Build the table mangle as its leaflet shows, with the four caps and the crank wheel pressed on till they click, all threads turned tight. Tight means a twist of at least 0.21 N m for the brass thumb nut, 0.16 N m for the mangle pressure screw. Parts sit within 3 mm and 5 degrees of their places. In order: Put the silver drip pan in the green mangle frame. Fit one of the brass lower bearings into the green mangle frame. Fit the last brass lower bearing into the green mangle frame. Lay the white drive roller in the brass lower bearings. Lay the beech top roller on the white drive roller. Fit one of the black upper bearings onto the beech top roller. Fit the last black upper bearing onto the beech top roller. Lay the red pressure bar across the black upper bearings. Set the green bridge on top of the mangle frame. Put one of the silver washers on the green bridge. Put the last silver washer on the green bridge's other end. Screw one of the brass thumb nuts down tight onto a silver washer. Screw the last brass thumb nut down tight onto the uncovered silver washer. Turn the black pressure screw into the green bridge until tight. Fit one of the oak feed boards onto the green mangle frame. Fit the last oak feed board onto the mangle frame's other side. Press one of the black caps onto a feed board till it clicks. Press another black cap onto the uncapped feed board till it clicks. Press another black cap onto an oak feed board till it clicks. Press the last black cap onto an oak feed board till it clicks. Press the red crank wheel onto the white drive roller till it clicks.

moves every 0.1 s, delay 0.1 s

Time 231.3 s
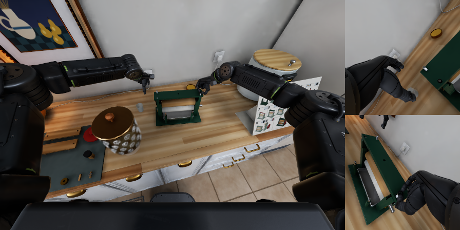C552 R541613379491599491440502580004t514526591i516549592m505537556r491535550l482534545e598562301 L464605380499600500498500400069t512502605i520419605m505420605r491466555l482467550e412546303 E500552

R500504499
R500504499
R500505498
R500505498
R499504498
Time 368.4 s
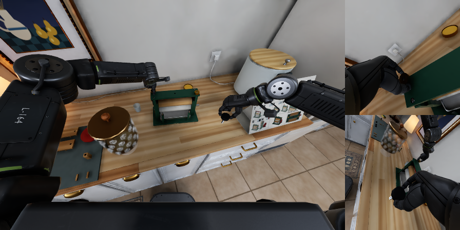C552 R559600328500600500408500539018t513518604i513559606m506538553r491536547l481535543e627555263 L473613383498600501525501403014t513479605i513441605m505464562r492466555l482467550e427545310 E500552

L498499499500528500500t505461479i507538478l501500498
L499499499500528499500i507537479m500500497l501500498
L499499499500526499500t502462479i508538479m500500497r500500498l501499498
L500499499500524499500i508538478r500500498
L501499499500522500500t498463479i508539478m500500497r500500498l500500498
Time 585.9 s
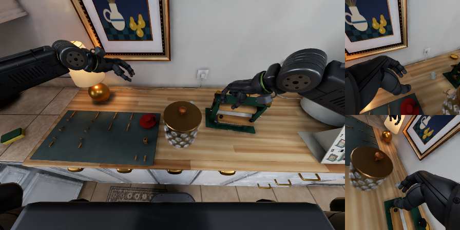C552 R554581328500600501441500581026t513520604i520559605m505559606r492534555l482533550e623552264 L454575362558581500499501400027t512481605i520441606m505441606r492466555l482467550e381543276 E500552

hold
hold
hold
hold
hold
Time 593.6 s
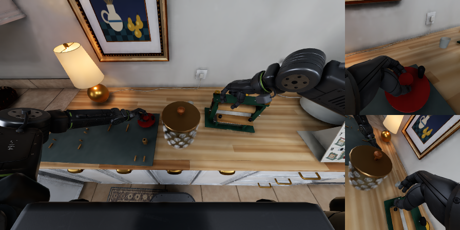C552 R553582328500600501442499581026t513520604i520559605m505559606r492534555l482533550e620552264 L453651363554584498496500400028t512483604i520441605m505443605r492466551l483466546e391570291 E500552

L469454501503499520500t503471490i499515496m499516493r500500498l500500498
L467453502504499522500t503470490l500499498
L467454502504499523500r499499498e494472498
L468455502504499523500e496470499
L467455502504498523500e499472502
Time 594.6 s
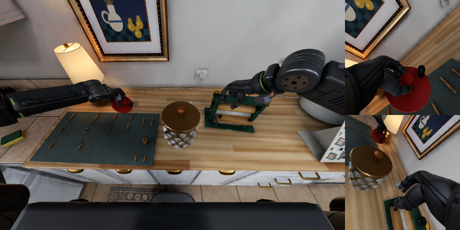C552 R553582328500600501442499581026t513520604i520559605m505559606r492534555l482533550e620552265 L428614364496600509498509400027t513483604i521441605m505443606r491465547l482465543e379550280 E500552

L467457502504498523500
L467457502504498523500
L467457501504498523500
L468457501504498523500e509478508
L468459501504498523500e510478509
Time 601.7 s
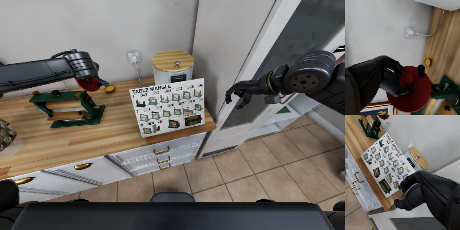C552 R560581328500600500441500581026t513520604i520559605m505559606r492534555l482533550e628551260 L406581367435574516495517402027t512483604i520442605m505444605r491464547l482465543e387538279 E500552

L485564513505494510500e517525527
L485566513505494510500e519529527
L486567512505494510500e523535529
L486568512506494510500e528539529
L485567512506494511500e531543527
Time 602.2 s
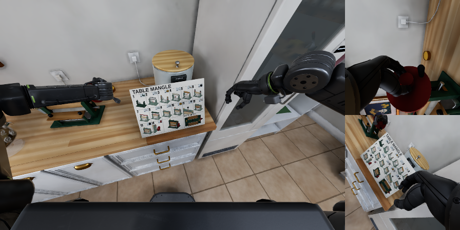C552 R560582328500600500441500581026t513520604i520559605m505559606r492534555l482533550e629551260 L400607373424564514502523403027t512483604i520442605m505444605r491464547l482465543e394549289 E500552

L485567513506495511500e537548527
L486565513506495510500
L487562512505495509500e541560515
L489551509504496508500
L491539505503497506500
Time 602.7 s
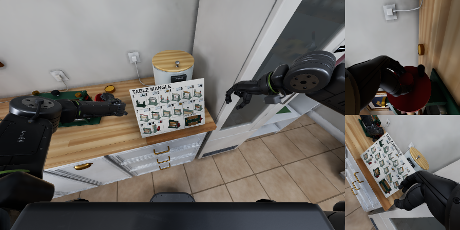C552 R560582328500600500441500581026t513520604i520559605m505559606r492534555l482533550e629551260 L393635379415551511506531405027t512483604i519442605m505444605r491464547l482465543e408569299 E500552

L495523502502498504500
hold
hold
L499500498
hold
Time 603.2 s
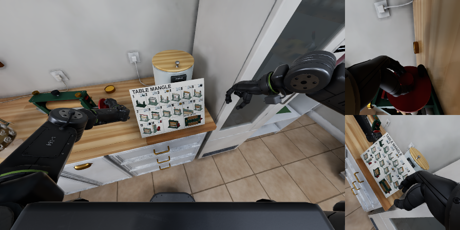C552 R560582328500600500441500581026t513520604i520559605m505559606r492534555l482533550e629551260 L391645381412546509508534406027t512483604i519442605m505444605r491464547l482465543e417580300 E500552

hold
hold
hold
L500498499
hold
hold
L500498499
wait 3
L499499498
L496499498
L494499498500500501500
L493499498
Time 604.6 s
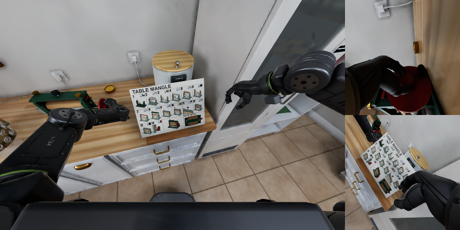C552 R560582328500600500441500581026t513520604i520559605m505559606r492534555l482533550e629551260 L390645381412546509507534406027t512483604i519442605m505444605r491464547l482465543e416580300 E500552

L493498498500500502500
L493498498
L494498498
L494499498500499501500
L494499498
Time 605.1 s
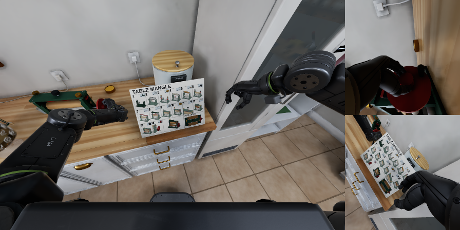C552 R560582328500600500441500581026t513520604i520559605m505559606r492534555l482533550e629551260 L387645381411544509507534406027t512483604i519442605m505444605r491464547l482465543e416581300 E500552

L494499498500500502500
L493498497
L493499497
L493499497
L493499498
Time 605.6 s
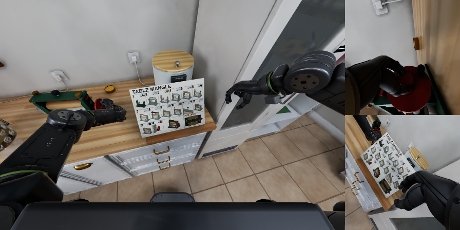C552 R560582328500600500441500581026t513520604i520559605m505559606r492534555l482533550e629551260 L385645380410543509507534406027t512483604i519442605m505444605r491464547l482465543e415581299 E500552

L493499498
L493499498
L493499498
L493498498
L493498498e498505497
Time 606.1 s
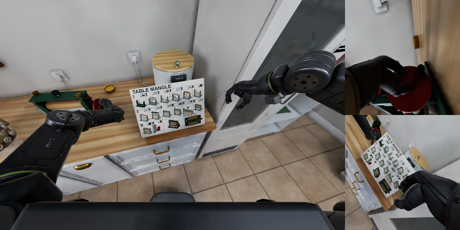C552 R560582328500600500441500581026t513520604i520559605m505559606r492534555l482533550e629551260 L382645380410543509507534406027t512483604i519442605m505444605r491464547l482465543e414581299 E500552

L493498497
L493499497
L493498498
L495498498
L497498498
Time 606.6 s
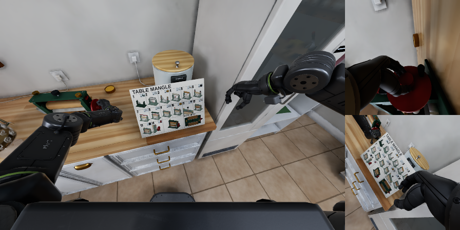C552 R560582328500600500441500581026t513520604i520559605m505559606r492534555l482533550e629551260 L379645380410543509506534406027t512483604i520442605m505444605r491464547l482465543e413582297 E500552

hold
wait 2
L496499498t504466487i498518494m499517492
L494499497t504465486m499518491
L493499497t504464486
L491499497i498519494
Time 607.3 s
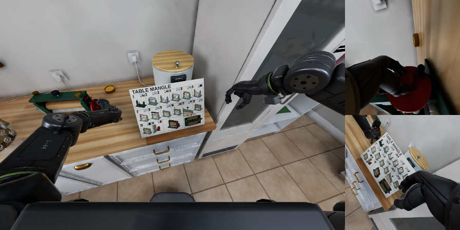C552 R560582328500600500441500581026t513520604i520559605m505559606r492534555l482533550e628551260 L378645380410543509506534406027t513483604i520442605m505444605r491464547l482465543e412582297 E500552

L490499497
L488499497t503464486
L486499497
L485500497
L483500497
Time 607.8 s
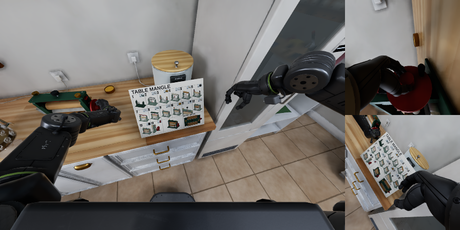C552 R559582328499600500441499581026t513520604i520559605m505559606r492534555l482533550e627551260 L376645380410543510506534406027t514483605i520442605m506445605r491464547l482465543e411582297 E500552

L481500496t503463485i498517495m499516493
L480500496
L479500496
L478500496
L496501499500500500500 B500500500
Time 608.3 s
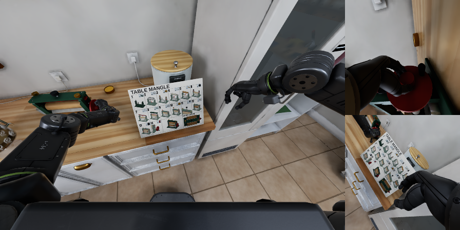C552 R559582328499600500441499581026t513520604i520559605m505559606r492534555l482533550e626551260 L375645379410543510506533406027t515483605i521442605m507444604r491464547l482465543e409582297 E500552

L496501498501499500500
hold
hold
hold
L494500498
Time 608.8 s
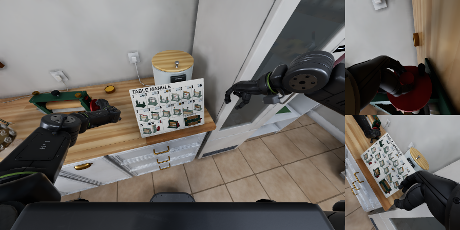C552 R559582328500600500441500581026t513520604i520559605m505559606r492534555l482533550e628551260 L377645380410543510506534406027t514482604i521442606m506444604r491464547l482465543e411583297 E500552

hold
L496500498500499501500
L500500498
L502500498
hold
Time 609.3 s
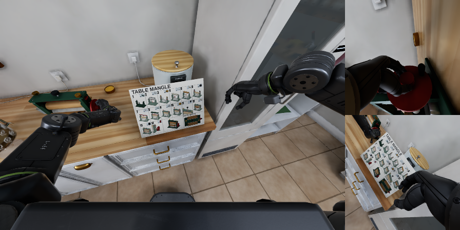C552 R559582328500600500441500581026t513520604i520559605m505559606r492534555l482533550e628551260 L377645379410542509507534406027t514482604i521441606m506444605r491464547l482465543e412583297 E500552

hold
Lt504465485i496519493m499518491
hold
L501499499
hold
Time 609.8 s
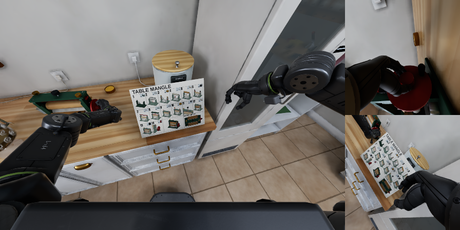C552 R560582328500600500441500581026t513520604i520559605m505559606r492534555l482533550e629551260 L378645379410542509507534406026t513481604i520441606m506443605r491464547l482465543e412583297 E500552

L500499499500500500500
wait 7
L500499499t503473491i499514496m498514494
Lt501490498i500505499m499505498
Lt500501500i500499500m500499500
Lt500501500i500499500m501498500
Lt500501500i499498500m501497500
Lt500501500i500498500m501497500
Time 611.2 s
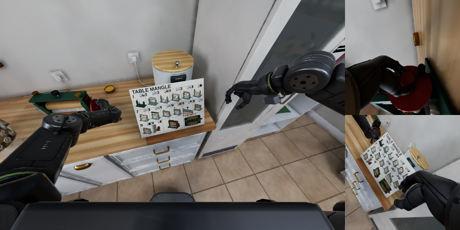C552 R560582328500600500441500581026t513520604i520559605m505559606r492534555l482533550e629551260 L378645379410542508507534406031t514485605i519439606m506442605r491464547l482465543e412583297 E500552

Lt500505499i500495500m500494500r500501501l500501501
Lt500509499i500490499m499490500r500500503l500500502
Lt499507500i500493500m499491500r500501503l500501503
Lt499503500m499494500r500502504l501502505
L501499498i501500500r500502505
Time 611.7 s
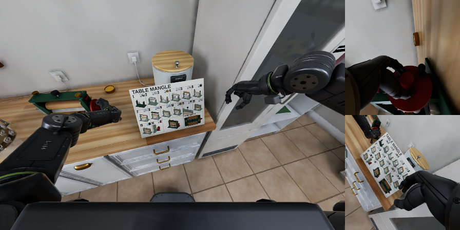C552 R560582328500600500441500581026t513520604i520559605m505559606r492534555l482533550e629551260 L378645379410542509507534406049t513493604i519430605m506432605r492465550l482465545e412583297 E500552

L505498498t500498500r500501504l500500502
L510496498l500500501
L516493497r500500502l500500501
L520490497
L523488496l500500501
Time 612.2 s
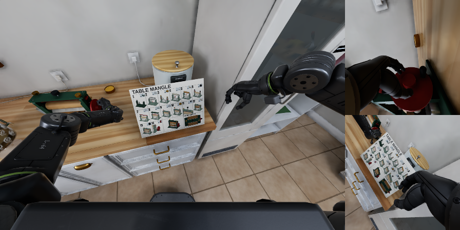C552 R560582328500600500441500581026t513520604i520559605m505559606r492534555l482533550e629551260 L381644379410542509507534406047t513491604i520431605m506430605r492466555l482467549e412582297 E500552

L524487496
L523489496
L519490497
L512493498
L506496498
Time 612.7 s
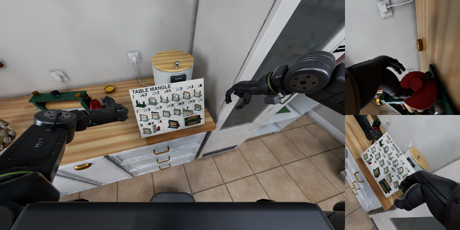C552 R560582328500600500441500581026t513520604i520559605m505559606r492534555l482533550e629551260 L391639378410542509507534406047t513491604i520431605m506430605r492466555l482467550e411579298 E500552

hold
hold
hold
L500485496498500497500
L500471493497501495500e479473496
L500456491495501492500
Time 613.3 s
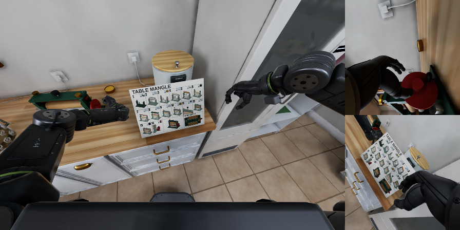C552 R560582328500600500441500581026t513520604i520559605m505559606r492534555l482533550e629551260 L392638378410542508507533406047t513491604i520431605m506430605r492466555l482467550e410577298 E500552

L500448489494501492500
L500443488493501491500
L500441487492501491500
L500440488492501491500e476464482
L500441488492501490500
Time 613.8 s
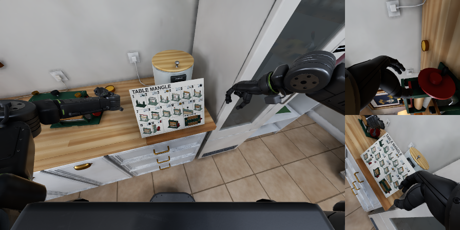C552 R560582328500600500441500581026t513520604i520559605m505559606r492534555l482533550e629551260 L392618374416554506509524403047t513491604i520431605m506430605r492466556l482467550e396562292 E500552

L500441488492500490500
L500443488493500491500
L500451489494501492500
L500461491495501494500e494481491
L500475494
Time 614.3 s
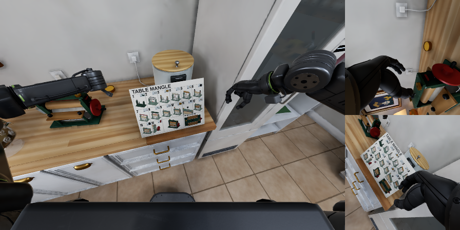C552 R560581328500600500441500581026t513520604i520559605m505559606r492534555l482533550e629551260 L393594369424565501510513401047t513491604i520431605m506430605r492466556l482467550e389549283 E500552

L500487497498500498500
hold
hold
hold
hold
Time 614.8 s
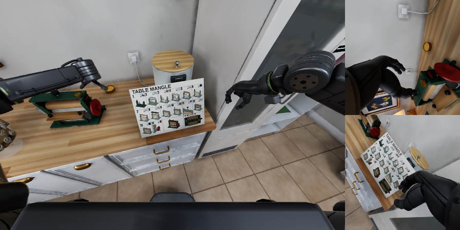C552 R560582328500600500441500581026t513520604i520559605m505559606r492534555l482533550e629551260 L393589368426567499510509401047t513491604i520431605m506430605r492466556l482467550e388546282 E500552

hold
hold
hold
hold
hold
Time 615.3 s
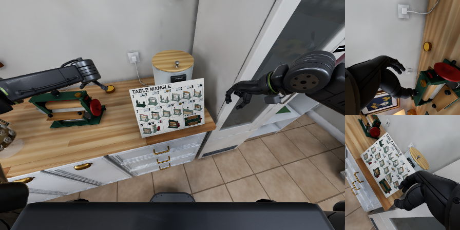C552 R560582328500600500441500581026t513520604i520559605m505559606r492534555l482533550e629551260 L393588368426567499510509401047t513491604i520431605m506430605r492466556l482467550e388546282 E500552

hold
hold
hold
hold
hold
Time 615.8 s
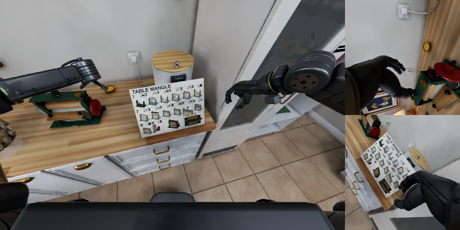C552 R560582328500600500441500581026t513520604i520559605m505559606r492534555l482533550e629551260 L393589368426567499510509401047t513491604i520431605m506430605r492466556l482467550e388546282 E500552

done
